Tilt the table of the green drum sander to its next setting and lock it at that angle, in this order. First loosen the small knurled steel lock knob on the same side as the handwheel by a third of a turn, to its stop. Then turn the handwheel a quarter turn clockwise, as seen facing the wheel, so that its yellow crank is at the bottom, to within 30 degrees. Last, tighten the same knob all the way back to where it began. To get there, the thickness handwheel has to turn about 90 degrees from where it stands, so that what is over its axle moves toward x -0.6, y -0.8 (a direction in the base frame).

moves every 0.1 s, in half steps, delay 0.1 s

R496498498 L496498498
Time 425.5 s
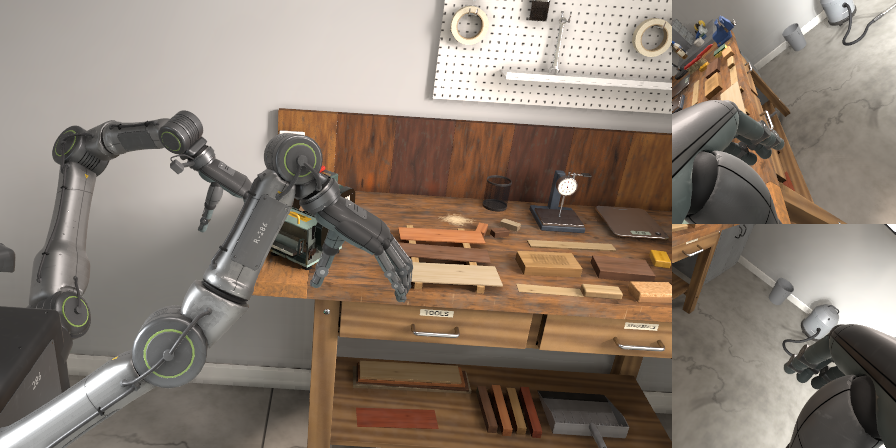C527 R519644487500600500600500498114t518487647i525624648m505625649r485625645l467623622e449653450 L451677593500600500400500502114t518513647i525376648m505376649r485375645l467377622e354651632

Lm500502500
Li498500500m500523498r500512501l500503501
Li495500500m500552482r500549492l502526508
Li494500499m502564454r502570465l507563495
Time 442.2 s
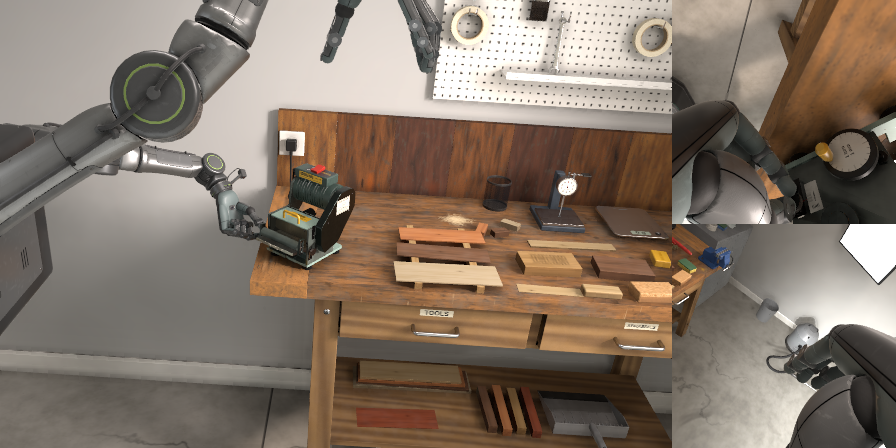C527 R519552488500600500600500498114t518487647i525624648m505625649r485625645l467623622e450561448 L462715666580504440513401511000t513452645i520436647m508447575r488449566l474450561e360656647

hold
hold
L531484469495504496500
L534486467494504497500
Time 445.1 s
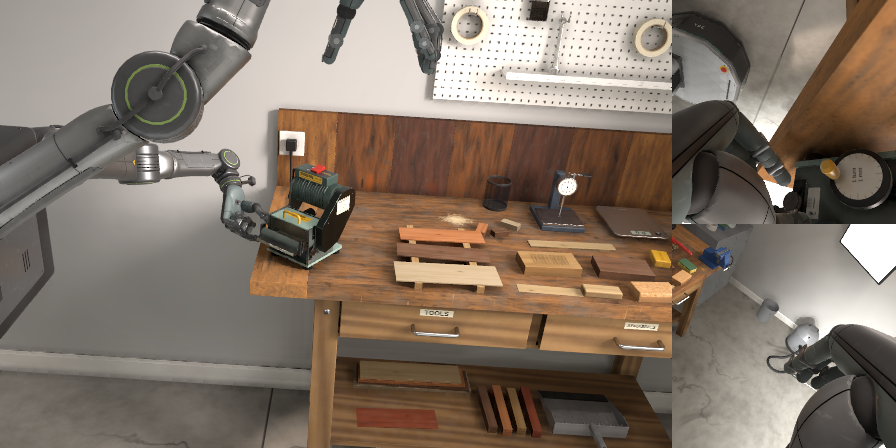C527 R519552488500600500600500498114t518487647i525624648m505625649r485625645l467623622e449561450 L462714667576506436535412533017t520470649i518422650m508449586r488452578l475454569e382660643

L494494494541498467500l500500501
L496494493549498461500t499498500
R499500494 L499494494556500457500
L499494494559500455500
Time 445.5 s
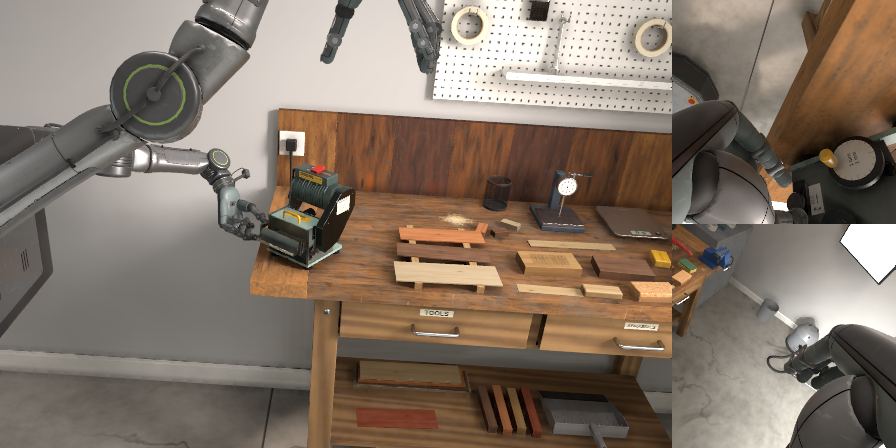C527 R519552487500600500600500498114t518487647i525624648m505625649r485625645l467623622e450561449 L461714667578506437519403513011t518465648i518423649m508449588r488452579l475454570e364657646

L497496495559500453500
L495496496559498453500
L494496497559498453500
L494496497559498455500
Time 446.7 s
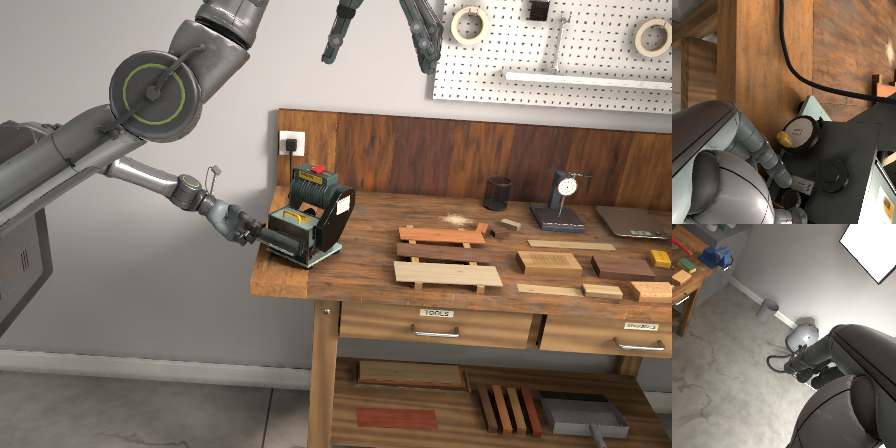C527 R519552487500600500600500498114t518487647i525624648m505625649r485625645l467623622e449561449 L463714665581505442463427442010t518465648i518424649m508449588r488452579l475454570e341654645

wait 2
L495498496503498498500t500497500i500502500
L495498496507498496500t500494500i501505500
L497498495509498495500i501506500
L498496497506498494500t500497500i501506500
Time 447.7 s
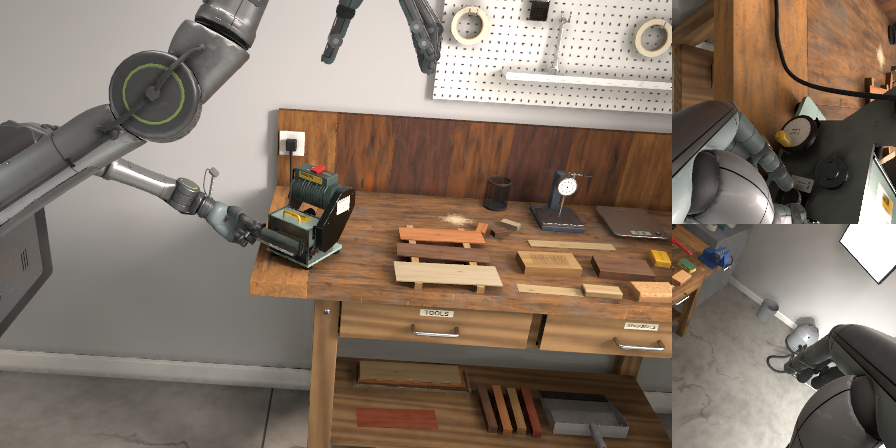C527 R519552487500600500600500498114t518487647i525624648m505625649r485625645l467623622e449561449 L463714665582505443462431439004t518460648i519428649m508449588r488452578l475454570e340655645

Lt504462482i507534483m500500496r500500496l501499497
L507496492t503473487i505527487m500500496r500500497l500500497
R498500497 Lt503472487i505528486m500500496r500500497
L507496489498500501500t503471486i506528485m500500496r500499497l500499497
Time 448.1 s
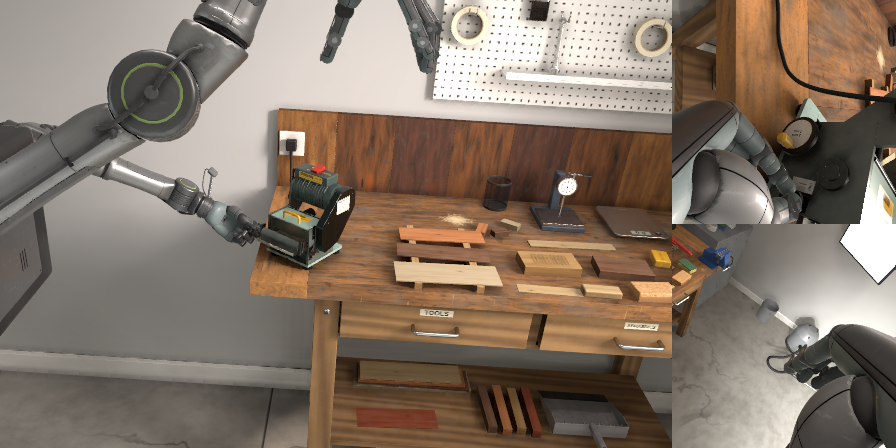C527 R519552487500600500600500498114t518487647i525624648m505625649r485625645l467623622e449561449 L462714665583505444462431438000t519451646i520435647m508448583r488452573l475453566e339655645

L507494489487500510500t503470485i505528484m500500496r500499497
R499500494 L510496490476502518500
L512496489466502526500m500500497r500499497l500499497
L512496489463502528500
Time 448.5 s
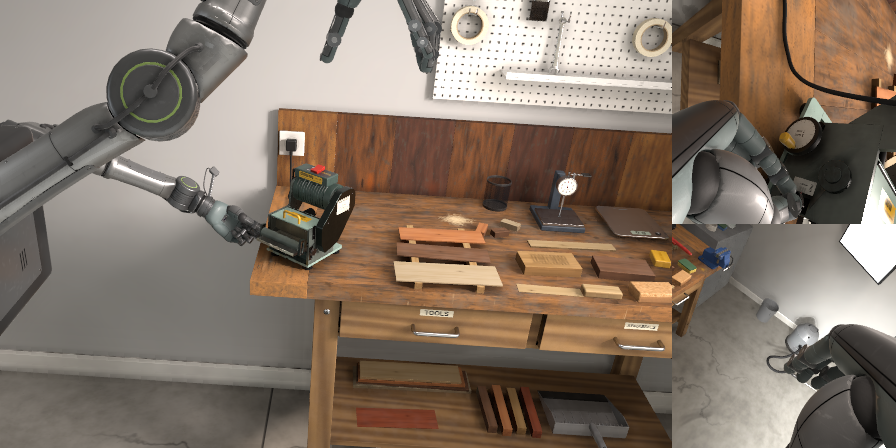C527 R519552488500600500600500498114t518487647i525624648m505625649r485625645l467623622e449560449 L462714666582505444465426443000t519452646i520436647m508448578r489451570l475452563e340654645

R500500496 L507496489462500531500m500499498r499499498
R500502496 L509496488462500531500
R498500497 L509494488462500531500m500498498r499498499l500499500
L509496488461500529500
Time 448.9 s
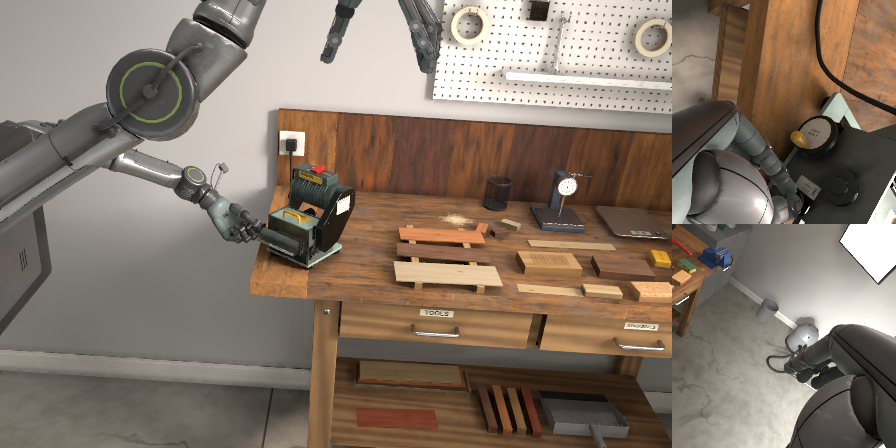C527 R519552487500600500600500498114t518487647i525624648m505625649r485625645l467623622e449560449 L462715666582506442479411461000t519452646i520436647m508447576r488451568l474451561e344651647

L509496488461500529500
L509496488461498529500
L509496488461496529500
L508496486462494531500
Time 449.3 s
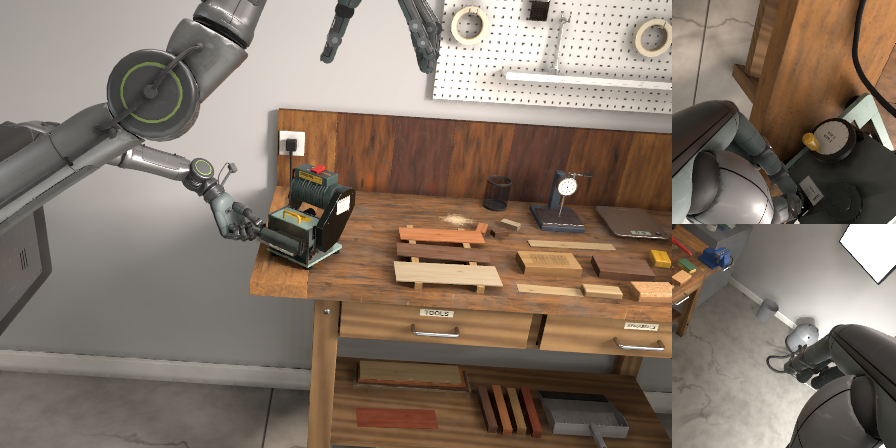C527 R519552487500600500600500498114t518487647i525624648m505625649r485625645l467623622e449560449 L462715666581506442494402482000t518452646i520436647m508446574r488449567l474450561e350651648

L508496486462494531500
R499500494 L508496486462494531500
L508496486462494531500
L508496486462492531500
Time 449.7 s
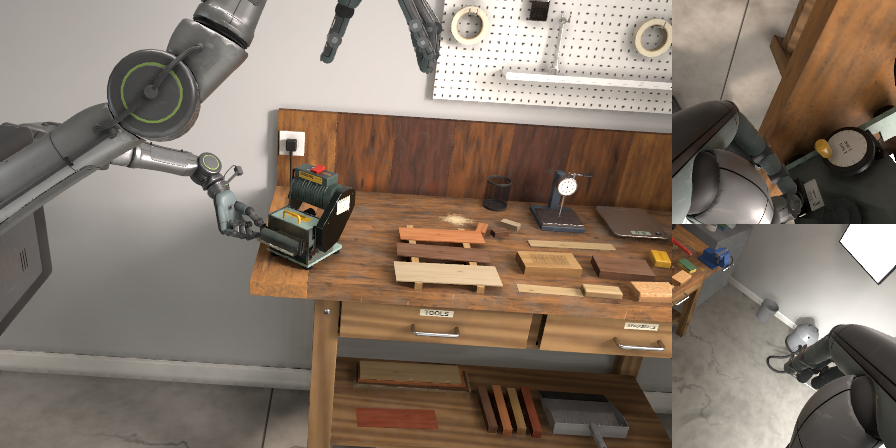C527 R519552487500600500600500498114t518487647i525624648m505625649r485625645l467623622e449560449 L462715665582508443512401504000t518452646i520436647m508446574r488449567l474450561e355653647

L508496486462494531500
R497500495 L508494486465494531500
L508494486465494531500
L508494486465494531500
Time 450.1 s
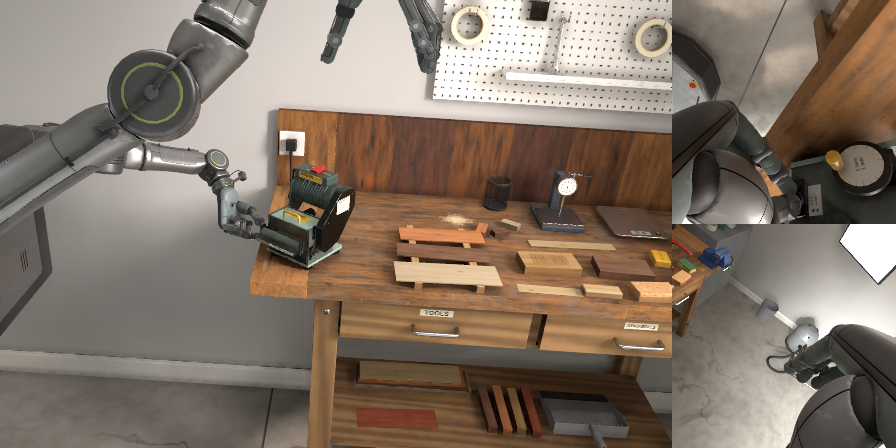C527 R519552487500600500600500498114t518487647i525624648m505625649r485625645l467623622e450561449 L462714665583510445528408526000t518452646i520435647m508446574r488449567l474450561e363656647

L508494486463494532500
L507494487463496532500
L507494489464496534500
L507494487468496532500
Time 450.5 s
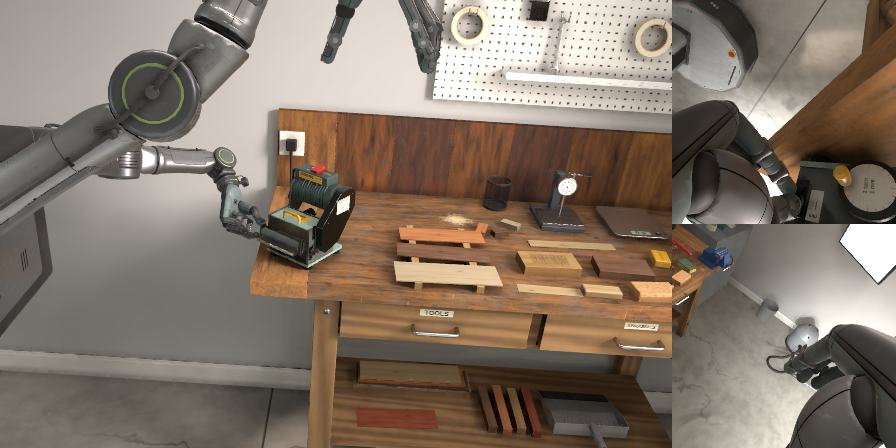C527 R519552487500600500600500498114t518487647i525624648m505625649r485625645l467623622e450561449 L462714665583514446543422545000t518451646i520435647m508446574r488449567l474450561e374659645

L508496486476496523500
hold
hold
L507496487
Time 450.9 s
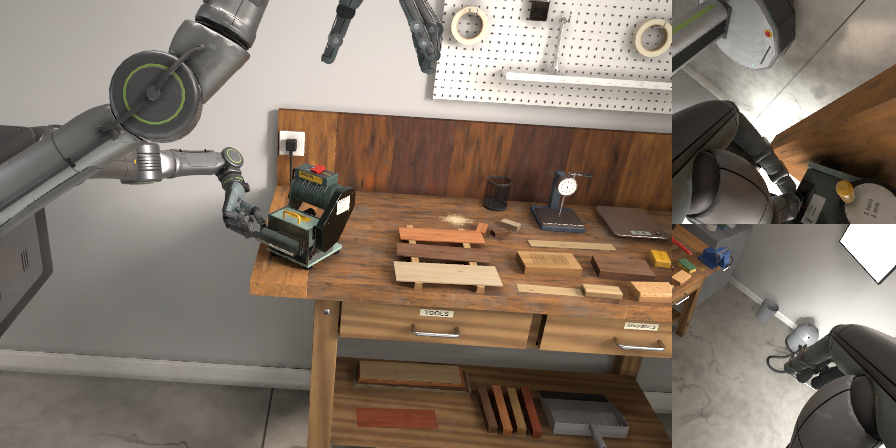C527 R519552487500600500600500498114t518487647i525624648m505625649r485625645l467623622e450561449 L462714665582518445552436557000t518451646i520435648m508446574r488449567l474450561e386660642

hold
hold
L503496489t504474487i504526486m500501501l501501500
L501496490t502489495i501512494m500500502r500500503l501502503
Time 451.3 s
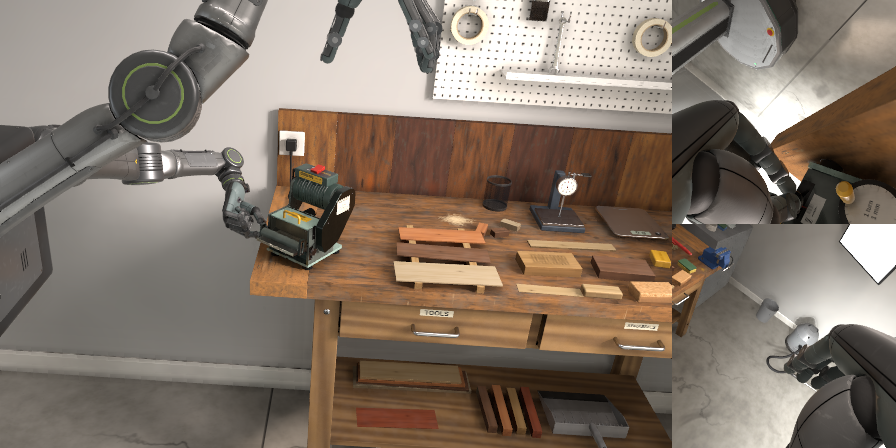C527 R519552487500600500600500498114t518487647i525624648m505625649r485625645l467623622e450561449 L462714665582518445552437557000t518451646i520435648m508446574r488449567l474450561e387660642

L498496492t500508501i498494500m500504508r501503506l501503507
L497496495t500516503i498487502m499502512r500503510l501502509
L494496497503502498500t500518503i498486502r500502508l500501506
L490496499508502493500t500519504i499491502l500501503
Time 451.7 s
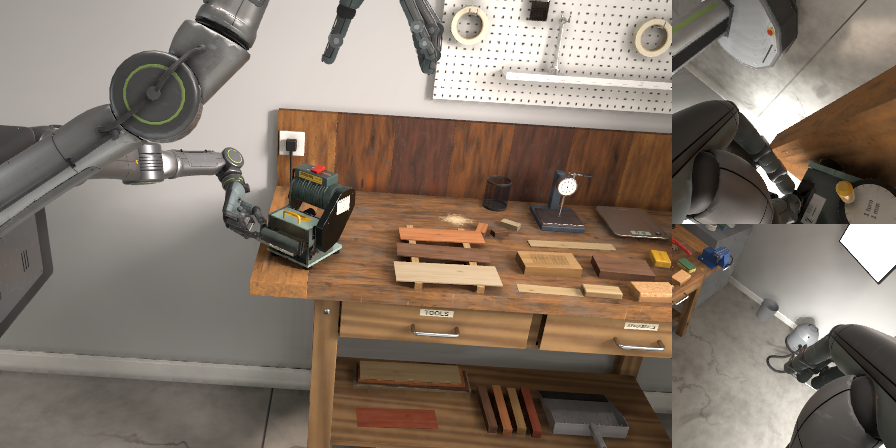C527 R519552487500600500600500498114t518487647i525624648m505625649r485625645l467623622e450561449 L462714665582518445552437557000t518453645i519430647m508449582r488452573l475453567e387660642

R494500497 L488498502521504481500t500508501i499498500m500499502r500500502l500501502
R492500498 L482500505532506468500t500499500
R492498498 L483498507544508457500m500500501
R494498497 L487498505550510451500
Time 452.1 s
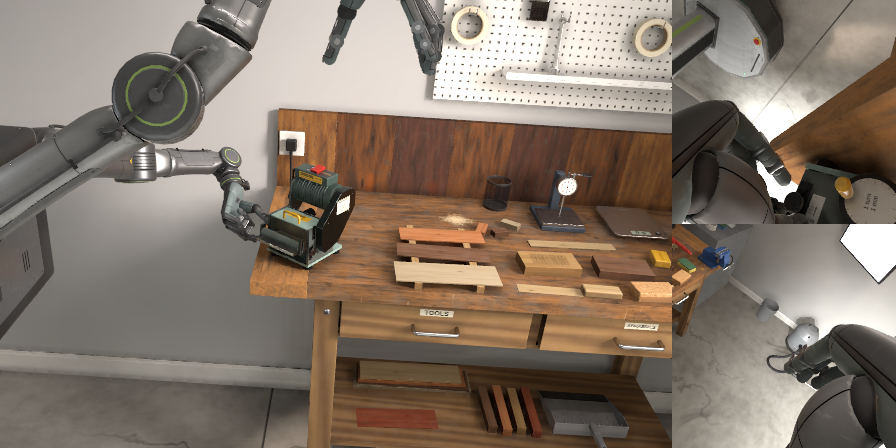C527 R519552487500600500600500498114t518487647i525624648m505625649r485625645l467623622e450561449 L461714666582516445547427550017t518470648i518422649m507448587r488452578l474454571e379659644

L489498504554512449500t500498500
L490498506557514450500
L491496508556514452500
L492496507553512456500
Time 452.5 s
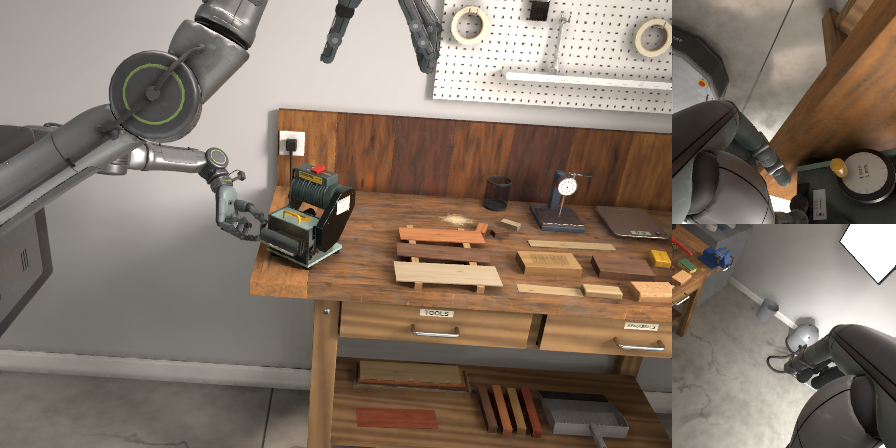C527 R519552487500600500600500498114t518487647i525624648m505625649r485625645l467623622e450561449 L459714667581509443526406522013t518467648i518422649m507448588r488452579l474454571e363655647

L493494504540510468500
R494498497 L494496501
L496496500509502492500
hold
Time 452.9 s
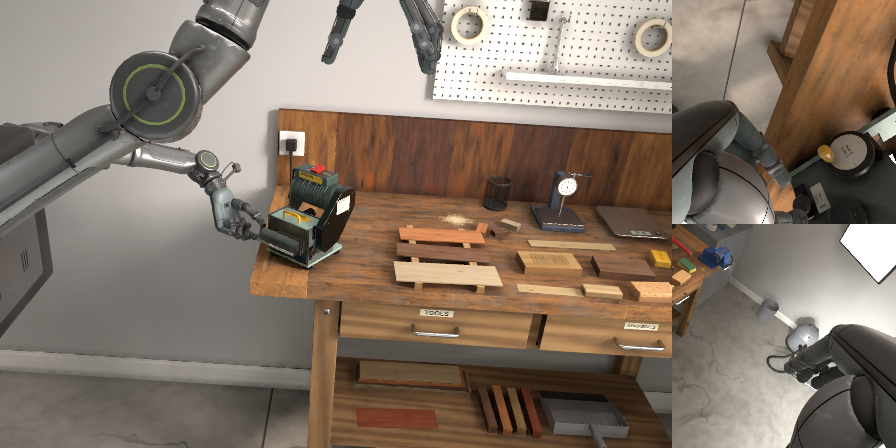C527 R519552487500600500600500498114t518487647i525624648m505625649r485625645l467623622e450561449 L459714668579507439506400497013t518466648i518422649m507448588r488452579l474454571e355652648

hold
L496496498
L492496502t500498500i500502500
L486496515t500495499i501503500l501499499
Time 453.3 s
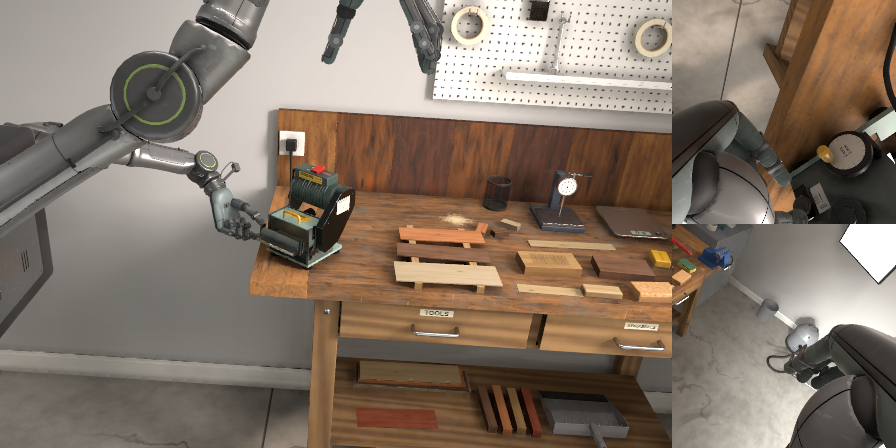C527 R519552487500600500600500498114t518487647i525624648m505625649r485625645l467623622e450561449 L459714668579507439505400496013t518466648i518422649m507448588r488452579l474454571e354652648

L480498530503500501500t500499500i501500500
L485500538509500504500i500501500
L495504540514500508500
L508506539518500508500
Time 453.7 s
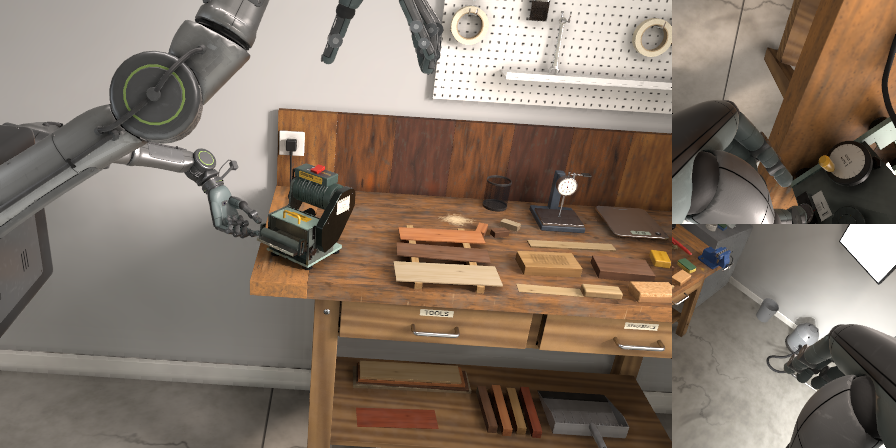C527 R519552487500600500600500498114t518487647i525624648m505625649r485625645l467623622e450561449 L456714673579508439506400494010t518464648i519423649m507448588r488452578l475453570e355652648

L520508535519500510500
L530508524519500510500l500500501
L539508512517498509500
L546508497513498507500
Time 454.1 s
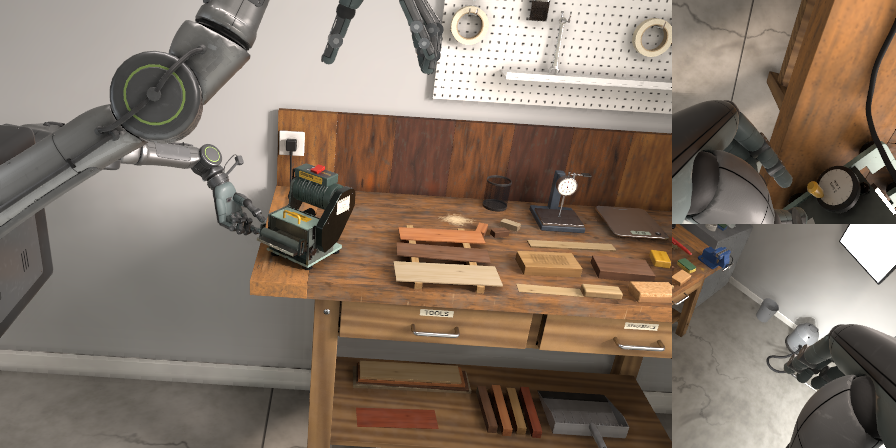C527 R519552487500600500600500498114t518487647i525624648m505625649r485625645l467623622e450561449 L459717679578519440511402484011t518465648i518424649m507448588r488452578l475453571e361653648

L543508487
L529504486503500501500
hold
hold
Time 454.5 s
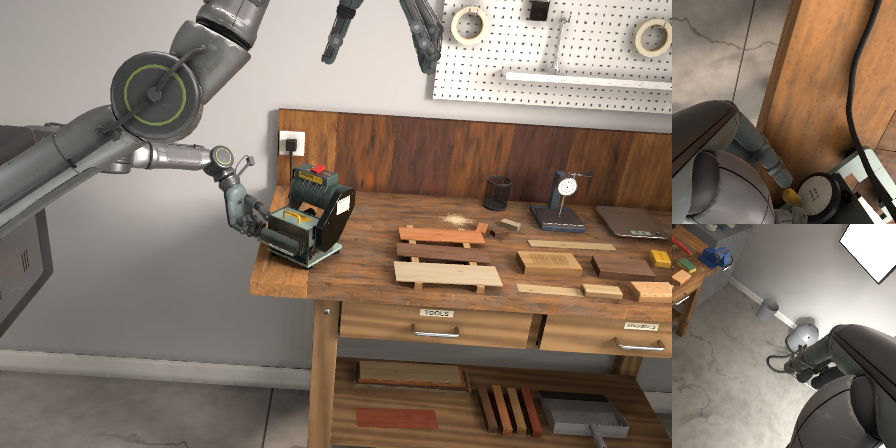C527 R519552487500600500600500498114t518487647i525624648m505625649r485625645l467623622e450561449 L466719679578524442514403479011t518465648i518424649m507448588r488452579l475453571e366656647

hold
Lt500497500i500502500
Lt500494500i500504500
Li500504500
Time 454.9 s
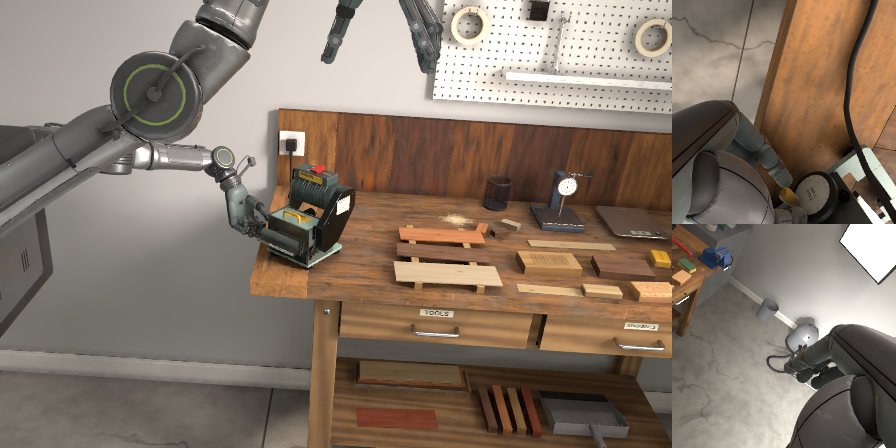C527 R519552487500600500600500498114t518487647i525624648m505625649r485625645l467623622e450561449 L467719679578524442514403479010t518464648i519424649m507448588r488452579l475453571e367656646

Lt500500499i500505500
Li500505500
Li500505500
Li500503500
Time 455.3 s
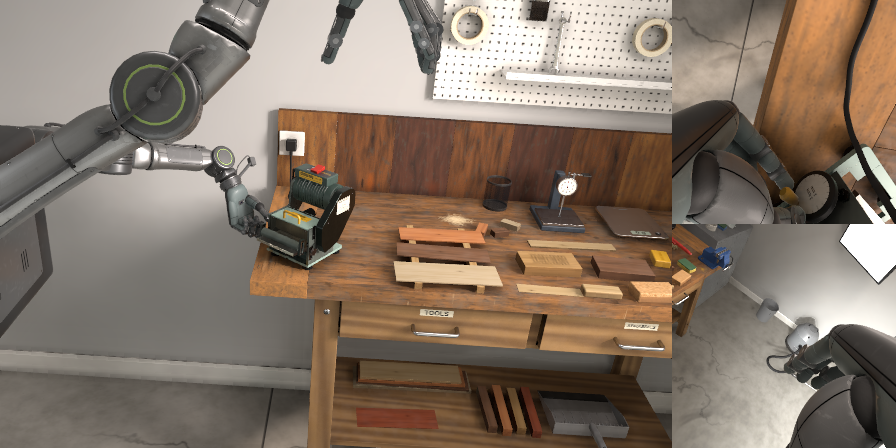C527 R519552487500600500600500498114t518487647i525624648m505625649r485625645l467623622e450561449 L467719678578524442514403479006t517463648i519429649m507448588r488452579l475453571e367656646

Lt501494499i501504498r500500499l500500499
Lt501490498i501507497m500500496r500500496l500500497
Ll501500497
Lt502491498i501508498r500500496l501499497
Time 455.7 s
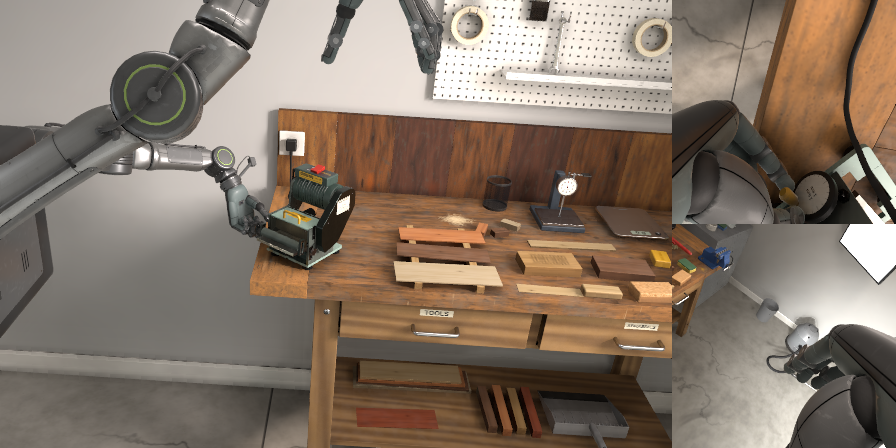C527 R519552487500600500600500498114t518487647i525624648m505625649r485625645l467623622e450561449 L467719678578524442514403479005t516462648i519431649m507448586r488452576l475453569e367656646

Lt503490498i501509497m500500496r500500497l501499497
Lt504489497i502511496r500500497
Lt504487497i502512496m500500496r500499497l500500497
Lt504485496i502513495m500500496r500499497l500500497
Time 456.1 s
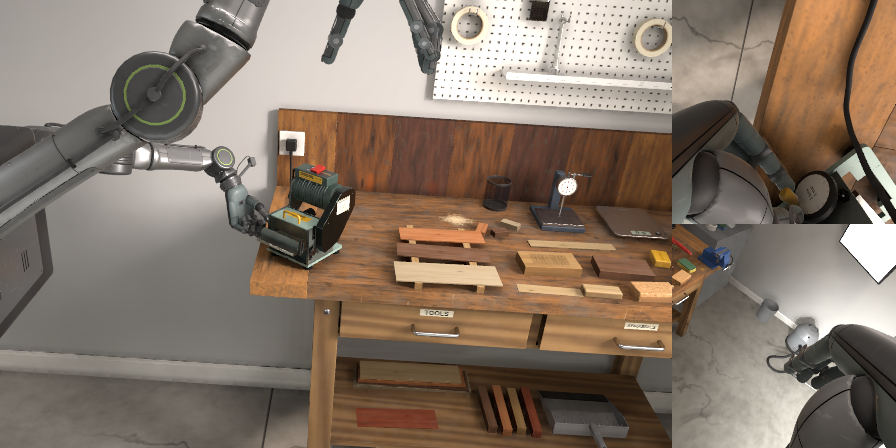C527 R519552487500600500600500498114t518487647i525624648m505625649r485625645l467623622e450561449 L467719678578524442514403479004t516462648i519432649m507448582r488452573l475452566e367656646

Lt504483495i502515495r500499497
L497498499504500500500t505482494i503516494m500500496r500499497l500499497
L497500499514502497500t505481494i503517494r500499497
L498504501524506493500m500499497l500499498
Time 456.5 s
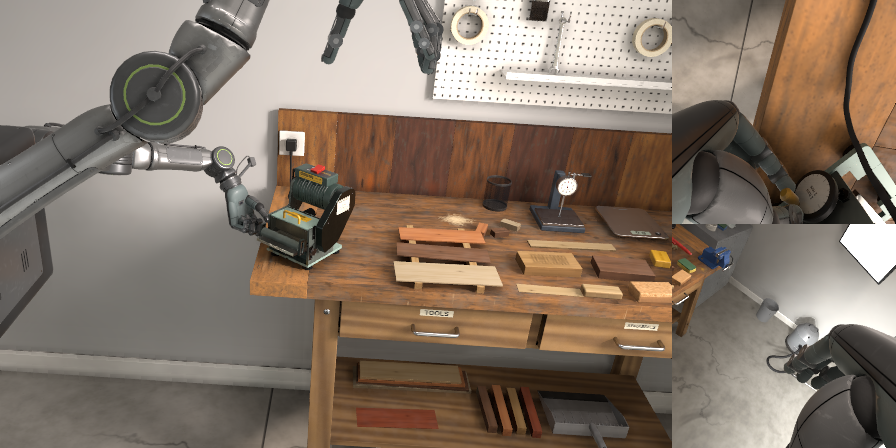C527 R519552487500600500600500498114t518487647i525624648m505625649r485625645l467623622e450561449 L467719678578524442513403478003t516461648i519433649m507448577r488451569l474451562e367656646

L499506503530508492500t504481494i503517494m500499498r499499498l500499499
L500506504532508491500
R497500499 L502508503534508490500
L503508505534508490500r500498500
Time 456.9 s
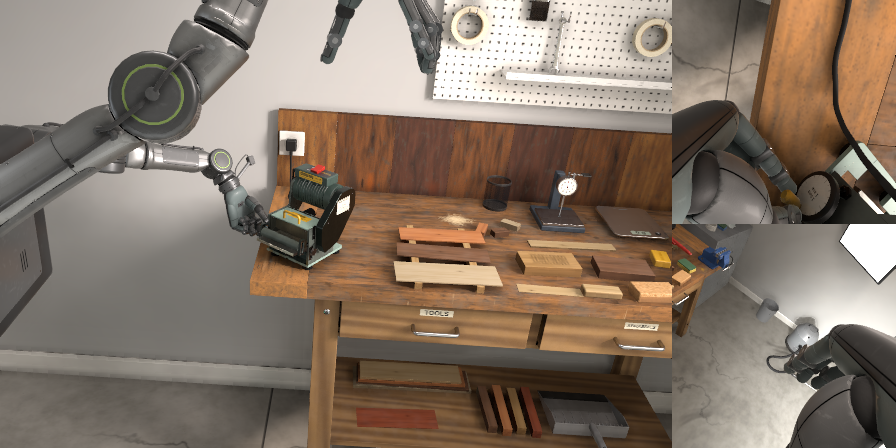C527 R519552487500600500600500498114t518487647i525624648m505625649r485625645l467623622e449561449 L467720678576529442507408462002t514461648i520435649m508447575r488450567l474450561e363655647

L504506507534510490500
L504504507533510493500t509480494i502515494
L505502509532510491500
L507500508532510491500
